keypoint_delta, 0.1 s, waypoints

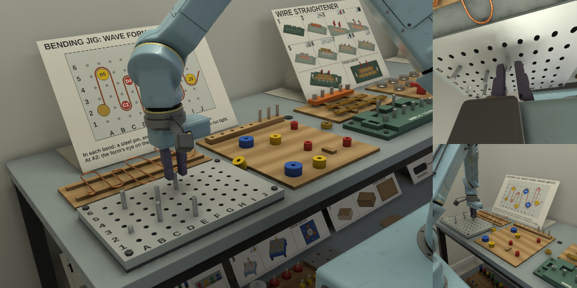R -99 311 671, 1 100 0, 80 0 59, 16. Camera 368, -2 37 93, 100 6 0

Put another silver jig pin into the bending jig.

R514474528500500499500500499
